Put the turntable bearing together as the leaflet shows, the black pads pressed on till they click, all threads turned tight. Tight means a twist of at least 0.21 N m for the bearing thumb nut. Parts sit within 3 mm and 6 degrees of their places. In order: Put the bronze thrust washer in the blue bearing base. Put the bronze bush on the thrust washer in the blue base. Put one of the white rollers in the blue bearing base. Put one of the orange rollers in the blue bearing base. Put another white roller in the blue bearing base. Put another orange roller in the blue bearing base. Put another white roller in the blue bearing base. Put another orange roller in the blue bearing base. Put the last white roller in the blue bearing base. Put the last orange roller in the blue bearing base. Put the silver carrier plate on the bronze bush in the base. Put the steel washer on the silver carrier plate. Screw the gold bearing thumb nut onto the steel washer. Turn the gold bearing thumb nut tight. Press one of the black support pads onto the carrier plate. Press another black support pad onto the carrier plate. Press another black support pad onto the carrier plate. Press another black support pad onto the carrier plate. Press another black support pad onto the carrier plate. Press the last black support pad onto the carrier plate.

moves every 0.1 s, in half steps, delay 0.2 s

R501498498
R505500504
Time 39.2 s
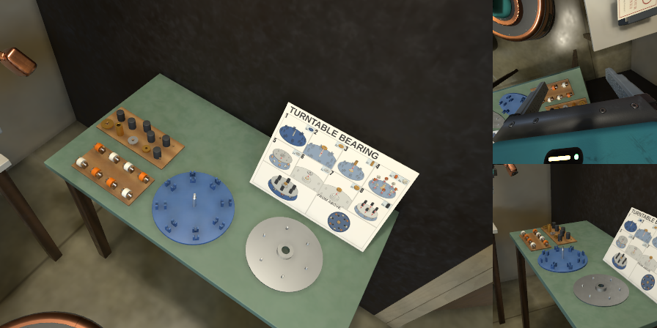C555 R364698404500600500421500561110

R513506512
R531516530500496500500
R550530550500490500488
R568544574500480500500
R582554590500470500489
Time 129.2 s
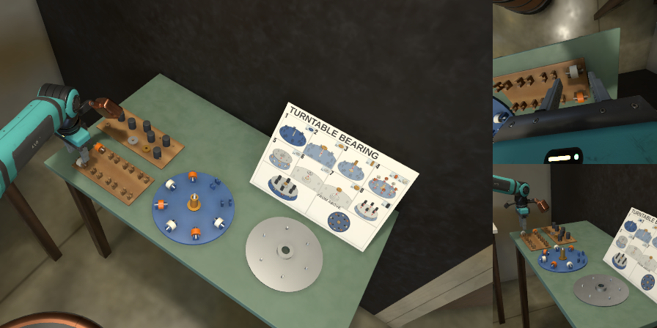C555 R406751420500600500416500554050

R501502496
R501510496
R501524496502502501500
R501536498
R501540498
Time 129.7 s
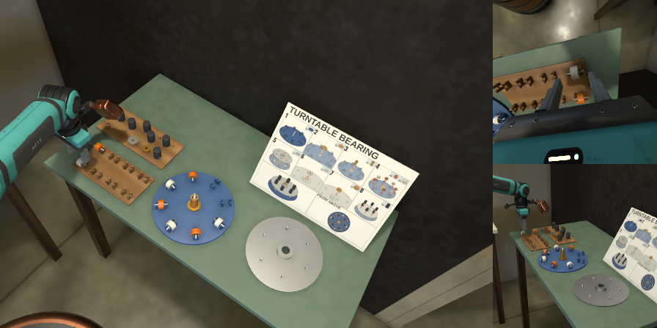C555 R406752420500600500416500554050

R501536498
R501526496
R501516496
R501508498
hold
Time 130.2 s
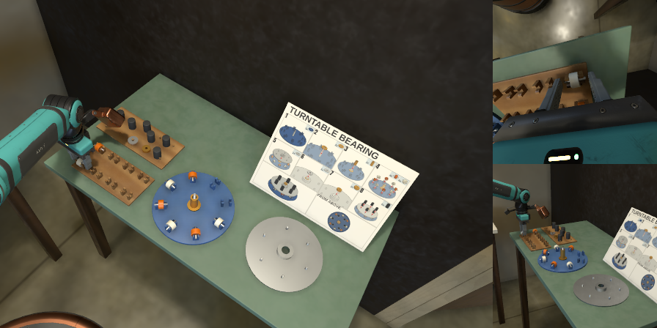C555 R406761420500600500416500555050

hold
R499498496500500500460
R499496496500500500460
R501496498500500500460
R501496498500500500490
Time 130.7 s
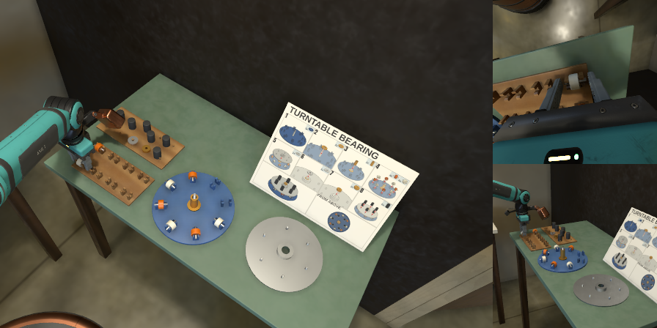C555 R406762420500600500416500555040

R501498498500500500490
R501498498500500500490
hold
hold
hold
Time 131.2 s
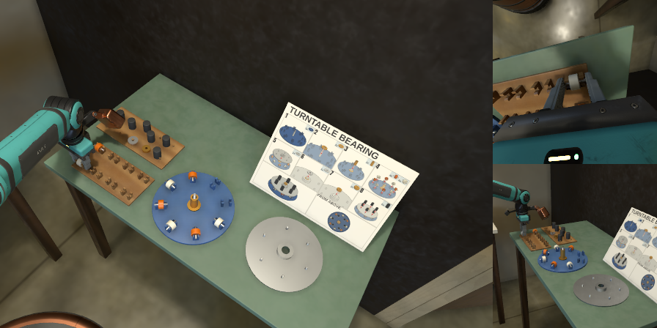C555 R406762420500600500416500555039

hold
R501484498
R501466496
R501436496
R505408497500496500500
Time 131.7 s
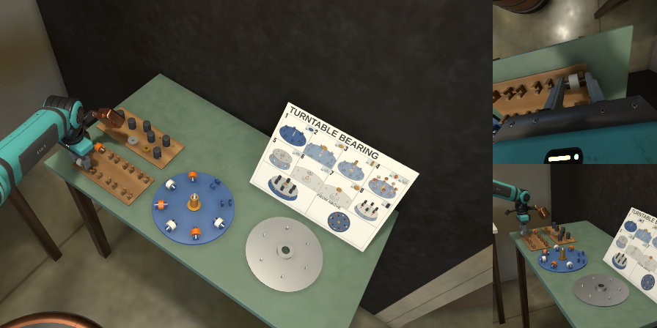C555 R406761420500600500417500555039

R528390496500484500500
R560390492500470500500
R602422486500454500500
R634458482500446500500
R651486481501440498500
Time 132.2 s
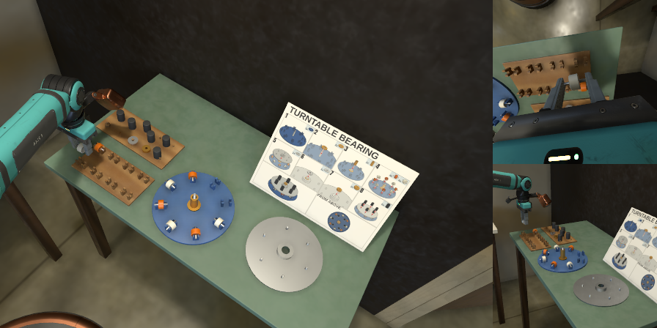C555 R413740419500600500410500544039

R655496482501440498500
R655498482501438498500
R655498482501440498500
R657498483501438498500
R657498481499440498500
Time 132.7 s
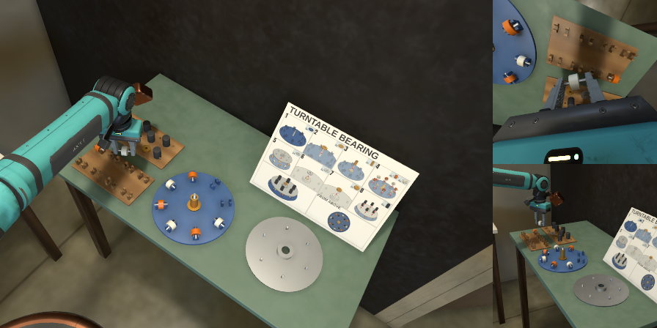C555 R447737416499600501400499498039

R656500480499438498500
R655500482499440498500
R655498482501438498500
R655502482501440498500
R649516482501444498500
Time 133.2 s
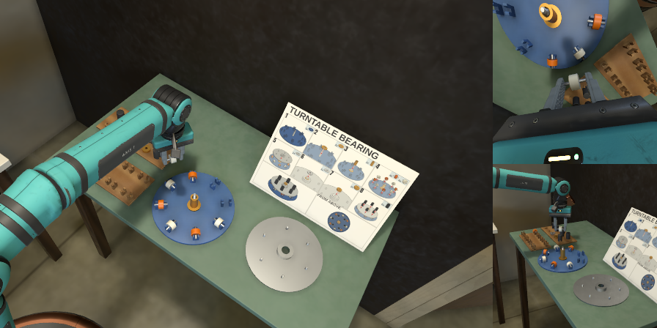C555 R482737412499600500412500452039

R635538485499452498500
R596568490499466498500
R552586494499480498500
R516576496
R502554499
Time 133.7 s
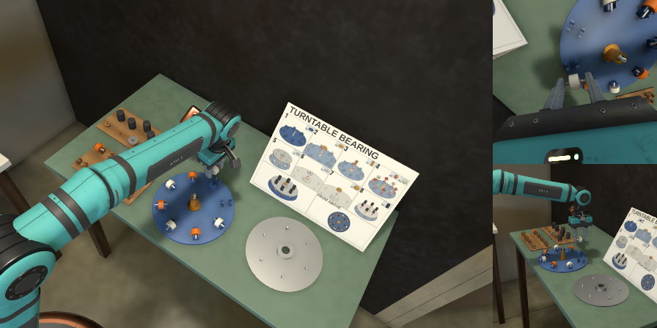C555 R511745409500600500436500423039

R498526499
hold
hold
hold
hold
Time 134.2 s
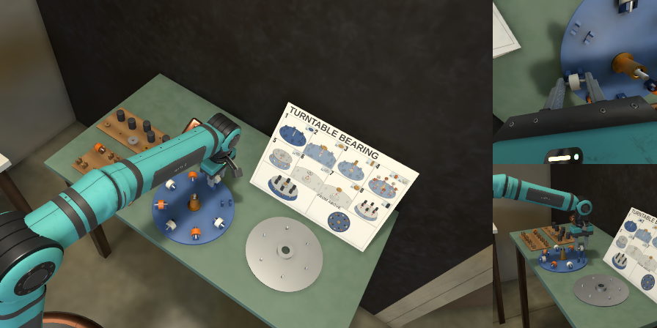C555 R512755409501600500438500422039

hold
hold
R498498499
hold
hold
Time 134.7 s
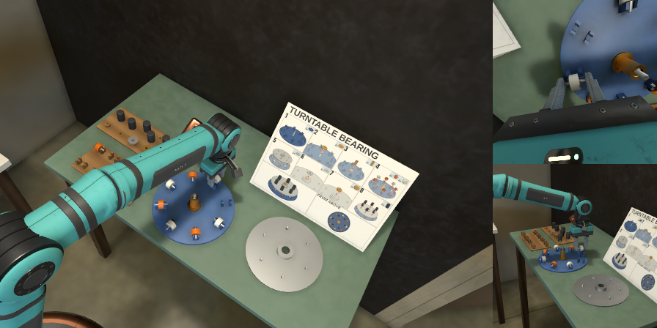C555 R512755409500600500438500422039

R498496499
hold
hold
hold
hold
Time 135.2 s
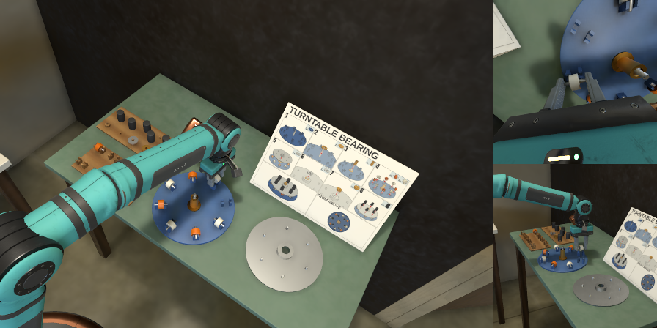C555 R512755409500600500438500422039

R498500499
R500504500
R500508500500498500500
R500510500
R498510499
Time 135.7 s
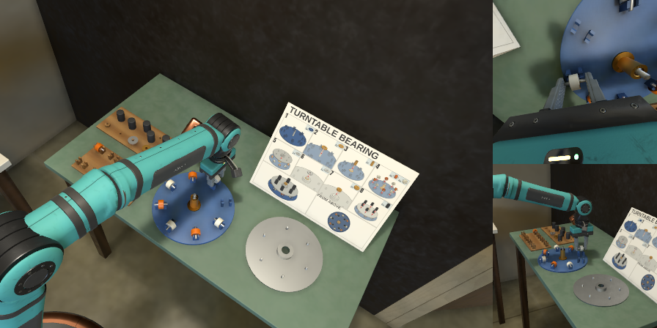C555 R512755409501600500438500422039

R498510499
R498510499
R498510499
R499510498
R499510498
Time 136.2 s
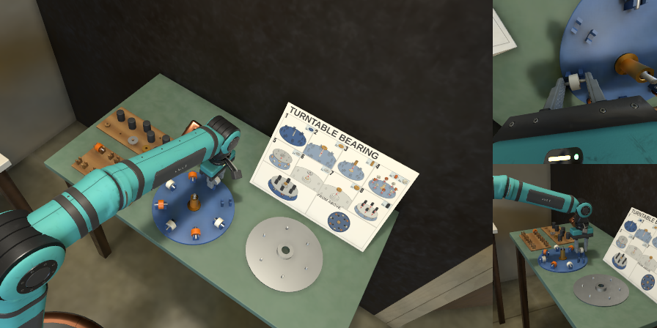C555 R512758409500600500438500421039

R501510498
R500510500
R500508500
R498504499
hold
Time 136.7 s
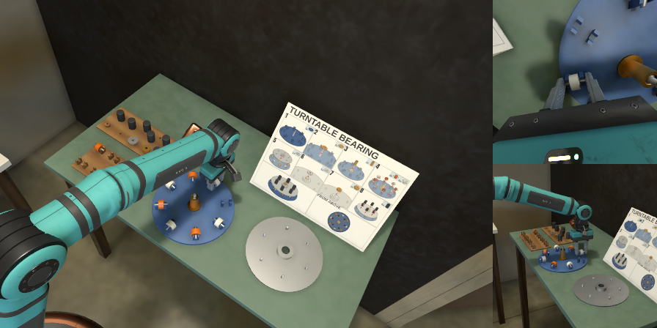C555 R512761409500600500438500421039

hold
hold
R498498499500500500516
hold
hold
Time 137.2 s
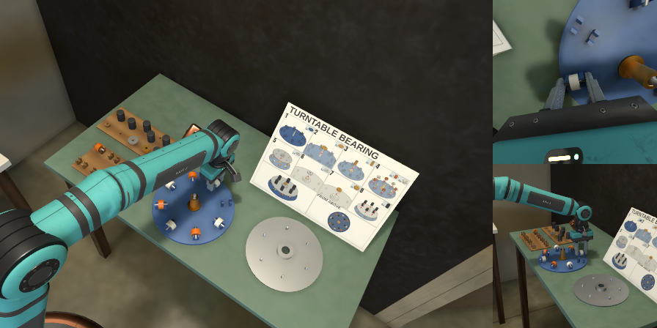C555 R512762409500600500438500421040

hold
hold
hold
R499484498
R499466498
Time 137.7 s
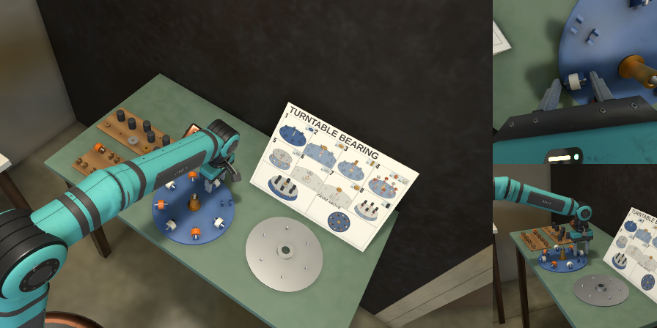C555 R512762409500600500438500421055

R499434498
R494410500
R464394508
R430396519502498501497
R390428529500496500500
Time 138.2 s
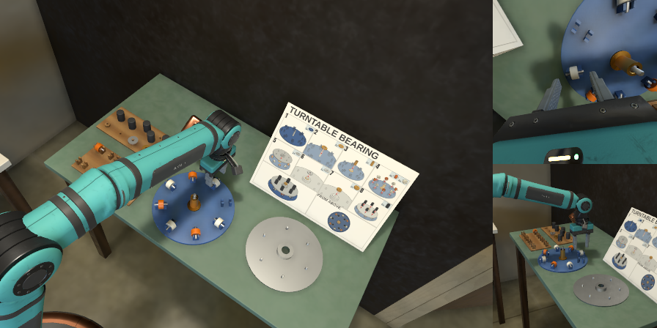C555 R512750409500600500438500421055

R367464535500496500500
R352490538499496502500
R349496542501496502497
R349498540501496502500
R349498540500496500500
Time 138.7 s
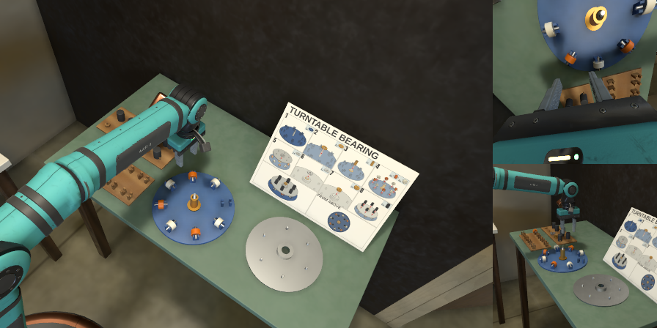C555 R485738417501600500440500420049

R347498539500496500500
R347500541501496502496
R349500540501496502500
R349500540501496502500
R349502540501496502500
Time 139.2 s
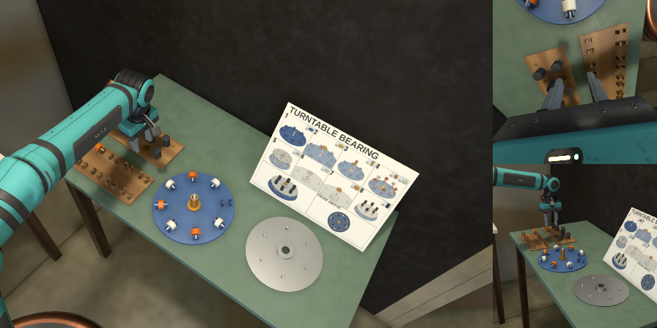C555 R451738426501600500443500418045

R356510538501496502500
R383536531
R419560520
R457564511
R482550503
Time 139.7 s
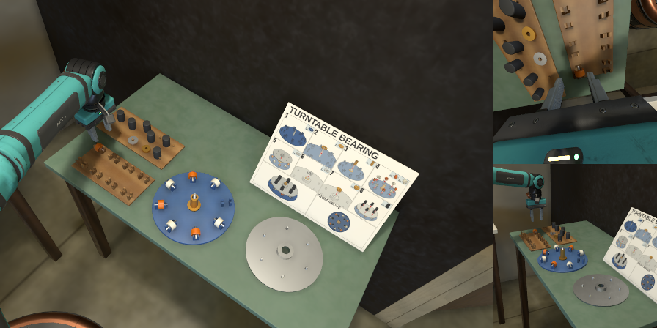C555 R420742435501600500445501416045

R496526499
hold
hold
hold
hold
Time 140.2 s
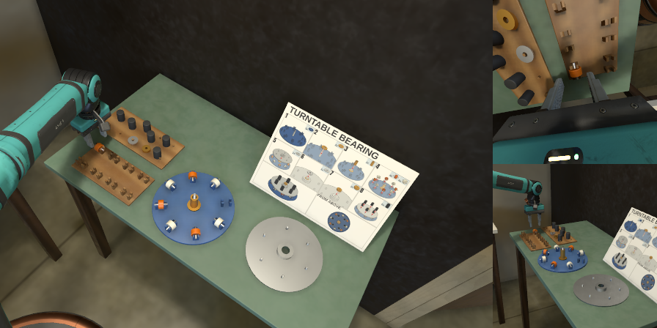C555 R417751436500600500445500416045

hold
R501498496
hold
hold
hold
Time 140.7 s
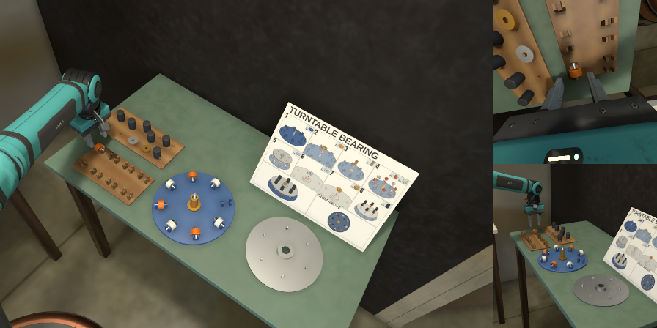C555 R417751436500600501445500416045

hold
hold
hold
R501504496500498500500
R501512496500496500500
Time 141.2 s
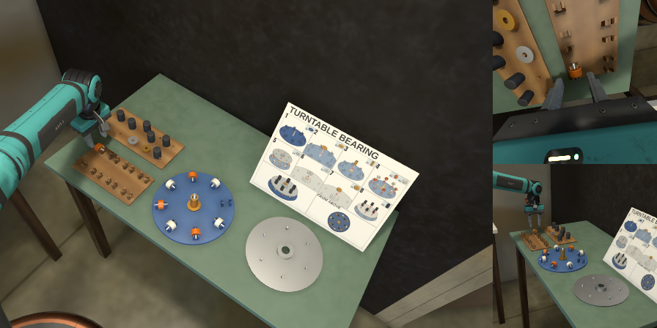C555 R417751436500600501445500416045

R501526496500492500500
R501536496500490500500
R501538498500490500500
R499534498
R499526498
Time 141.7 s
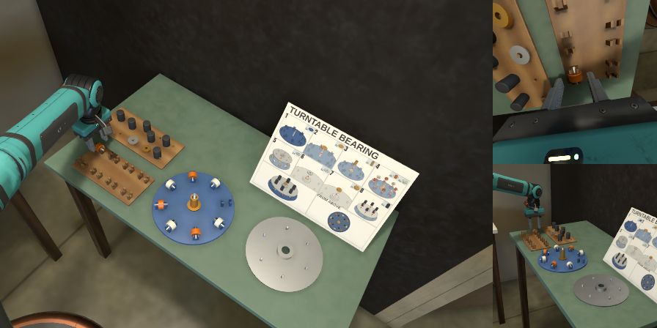C555 R417756436500600500449500414045

R501520498
hold
hold
hold
R499498496500500500460
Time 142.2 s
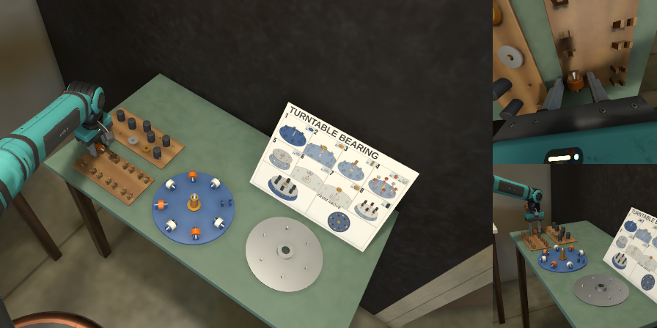C555 R417762436500600500451500413045

R499498496500500500460
R501498498500500500465
R501496498
hold
hold
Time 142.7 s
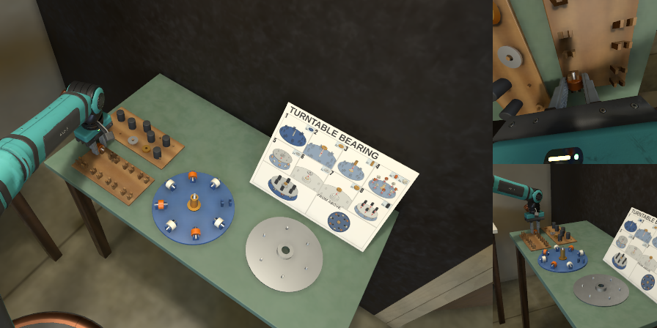C555 R417762436500600500451500413027

hold
hold
R501486498
R501470498
R501440498
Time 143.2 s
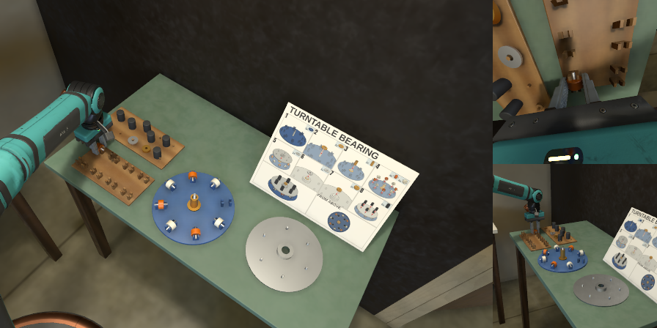C555 R417762436500600500451500413027

R504414495500498500500
R522392488500494500500
R548388478500490500500
R585416464500484500500
R614454452500480500500
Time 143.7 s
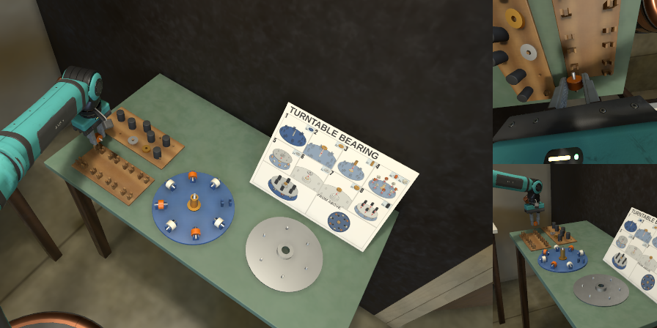C555 R419746435500600500453500412027

R633482443501478498500
R638494440501478498500
R638498440501476498500
R638498440499476498500
R638498440499476498500
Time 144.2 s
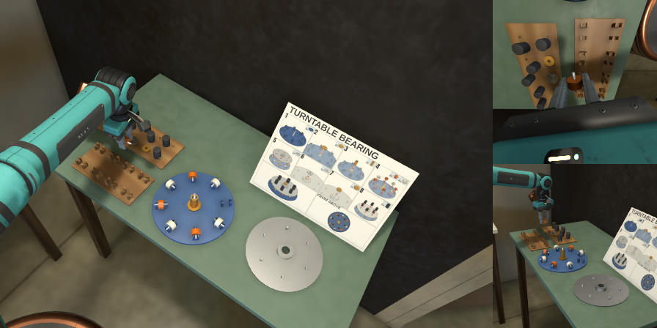C555 R445737424499600501468501405027

R640498440499478498500
R640500440498478499500
R640500440499478498500
R639500442499476498500
R639500442501476498500
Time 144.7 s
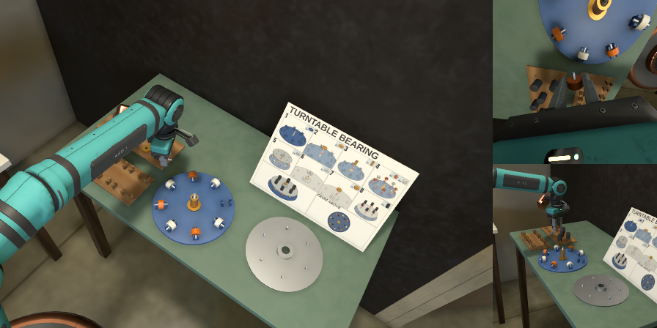C555 R477737411499600501486500401027

R640500440499476498500
R638502440499478498500
R631520444499480498500
R616544450498482499500
R580570467
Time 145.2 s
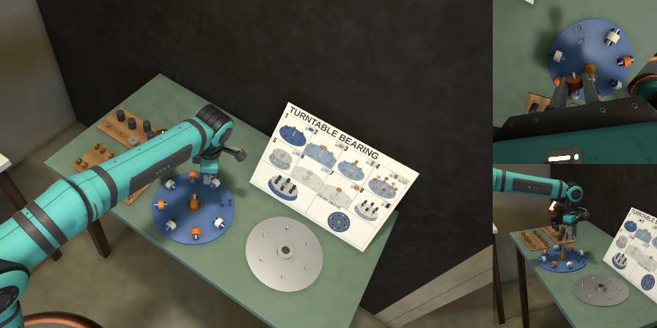C555 R508737398499600501504501400027

R543584481499494498500
R512574493
R501550498
R498524499
hold
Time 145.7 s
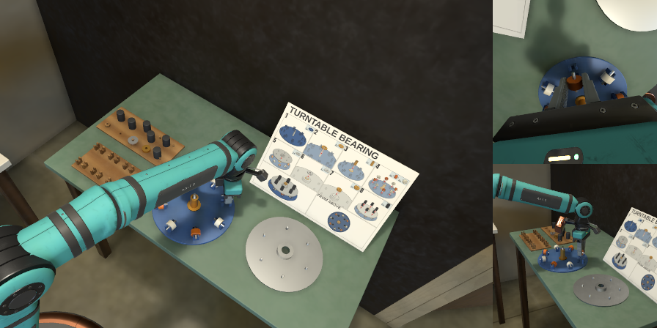C555 R522753392500600500511500401027

hold
hold
hold
hold
R498498501
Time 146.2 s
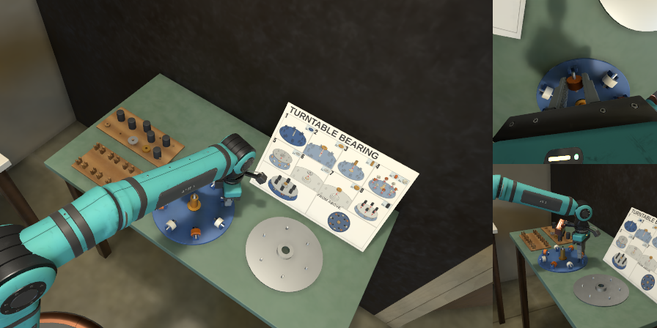C555 R522755392500600500511500401027

hold
hold
hold
hold
hold
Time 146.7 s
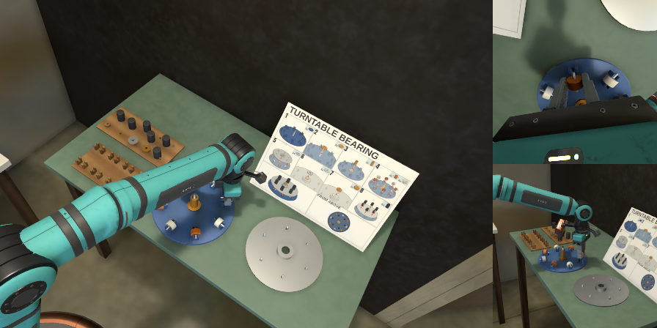C555 R522755392500600500511500401027

hold
hold
hold
R498500499
R498502499
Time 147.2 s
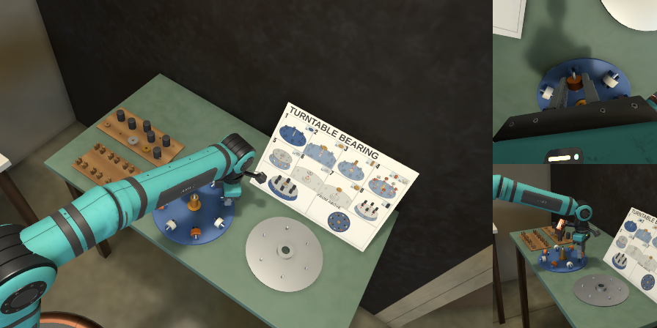C555 R522755392500600500511500401027

R498506499
R498508499
R498510499
R498510499502498501500
R498510499
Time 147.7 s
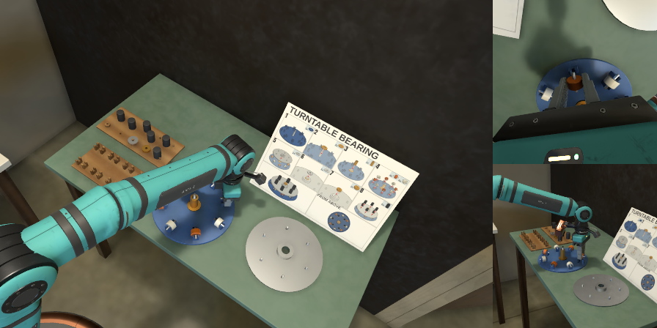C555 R522757392500600500511500401027

R498510499
R498510499
R498512499
R498512499
R498510499
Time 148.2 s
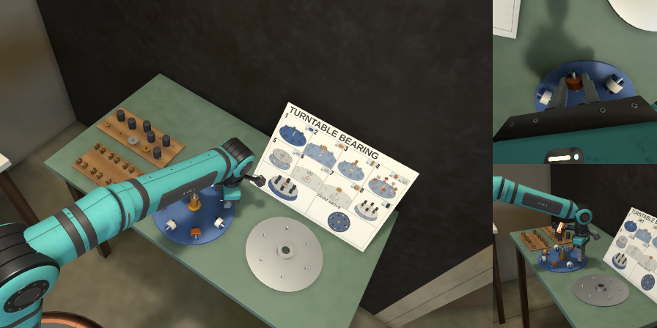C555 R522760392500600501512501401027

R498508499
hold
hold
hold
R498498499500502500516
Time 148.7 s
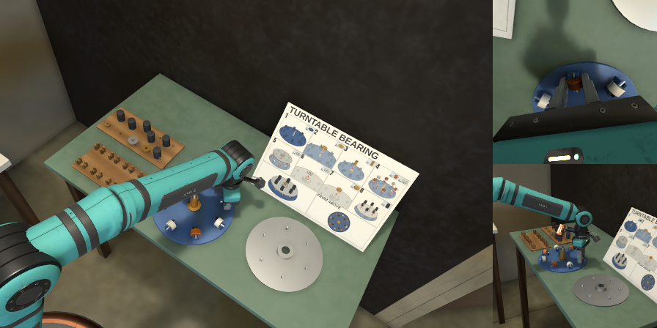C555 R522762392500600501512501401027

hold
hold
hold
hold
hold
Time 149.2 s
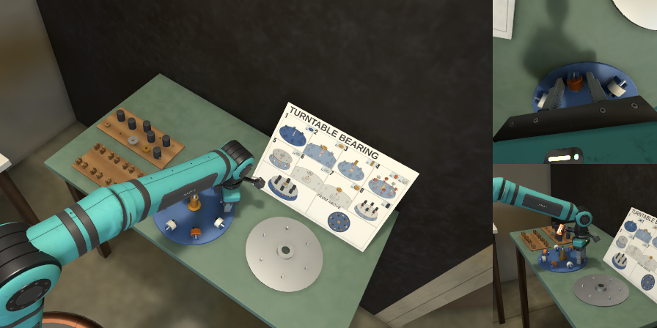C555 R522762392500600501512501401043

R498486499
R498470499
R498442499
R501420496500504500503
R518398482500522500500
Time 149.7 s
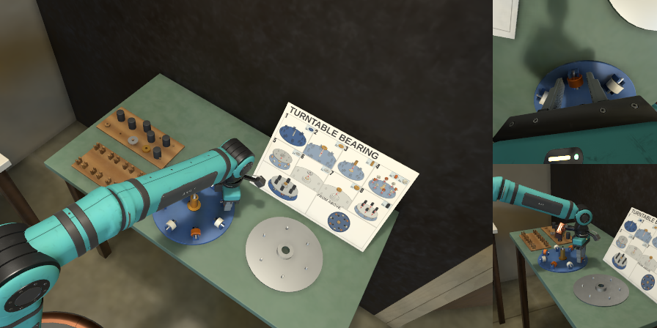C555 R522759392500600501511501401043

R539394465500540500505
R569420441500556500500
R593456423498562499505
R610486409498566499500
R614496406500568500505
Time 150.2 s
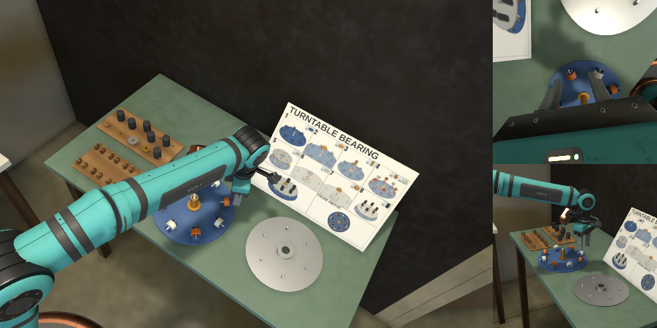C555 R528740387500600501491501400051

R613498405500568500500
R611502405500568500504
R605520412498566499500
R594540421499560498500
R564566445499542498500
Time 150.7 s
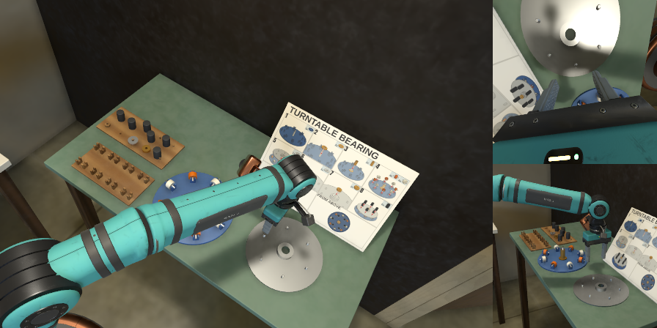C555 R556739364499600501437500422065

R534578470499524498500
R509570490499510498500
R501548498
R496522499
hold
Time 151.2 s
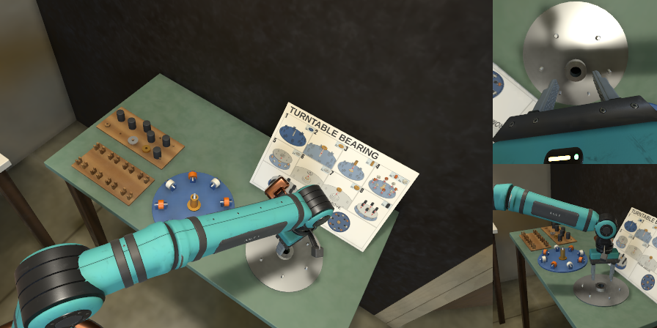C555 R567752355500600500419500441065

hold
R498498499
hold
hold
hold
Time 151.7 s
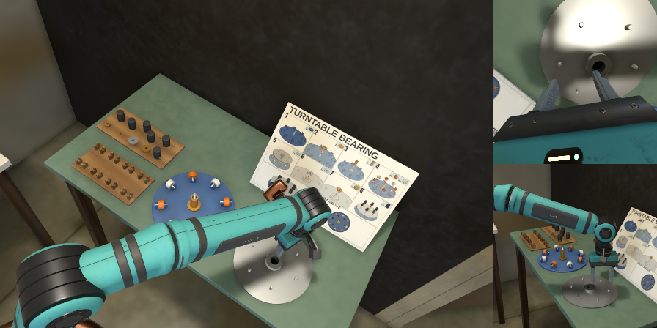C555 R567756355500600500419500441065

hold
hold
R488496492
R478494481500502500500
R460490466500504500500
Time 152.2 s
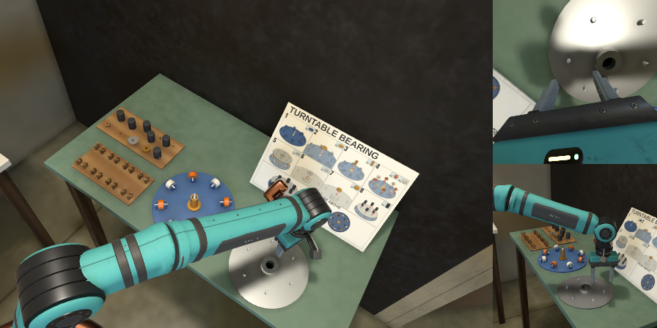C555 R567756355500600500419500441065

R451488455
R453494460
R467502472500502500500
R483506487
hold
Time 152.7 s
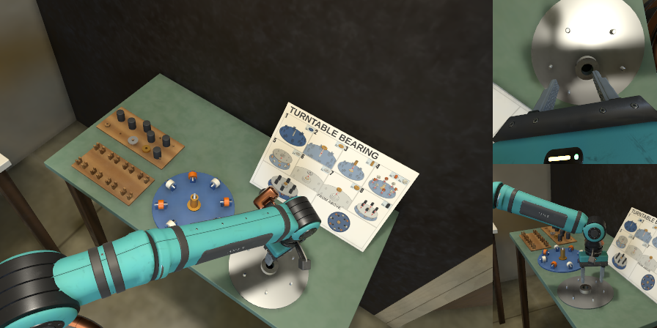C555 R558755347500600500418500442065

hold
hold
hold
hold
hold
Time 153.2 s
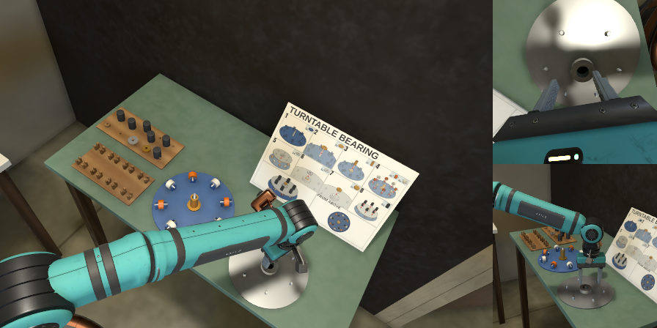C555 R557756346500600500418500443065

R490492493
R483490487
R480492484
R482500484
hold
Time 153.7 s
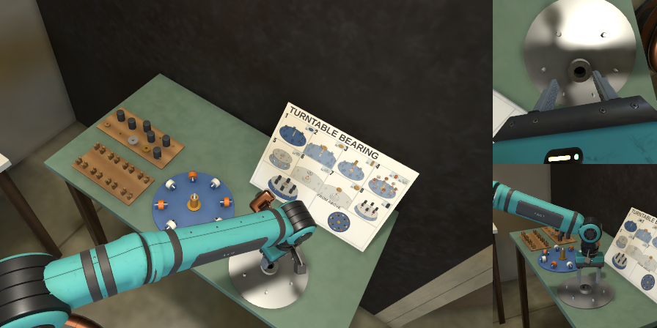C555 R556755345500600500418500443065

hold
hold
hold
hold
hold
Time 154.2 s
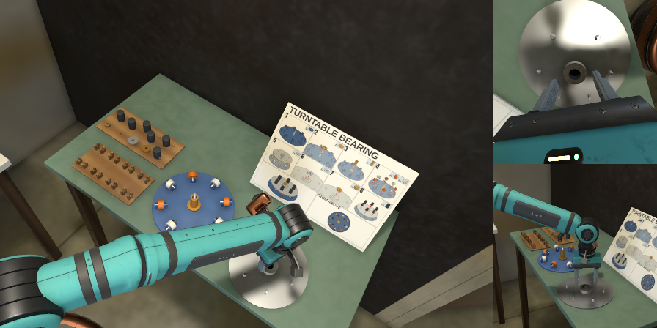C555 R554755343500600500418500443065

hold
R496506499
R497514497
R499528498
R498536499
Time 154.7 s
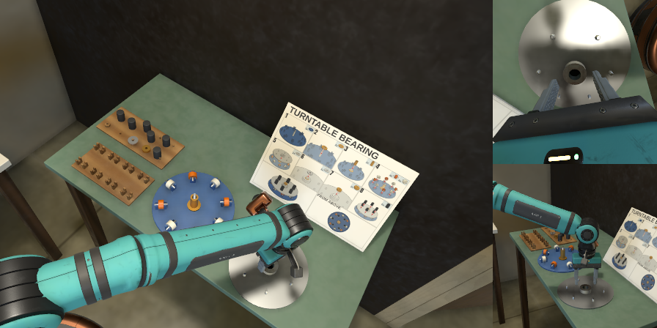C555 R554756343500600500418500443065

R498534499
R498524499
R498510499
hold
hold
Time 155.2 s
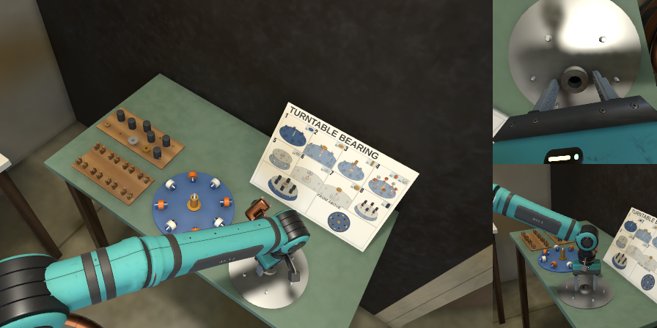C555 R554763343500600500418500443065

R498498499500502500460
R498498499500502500460
R498498499500500500460
R496498499500500500490
R496498499500500500490
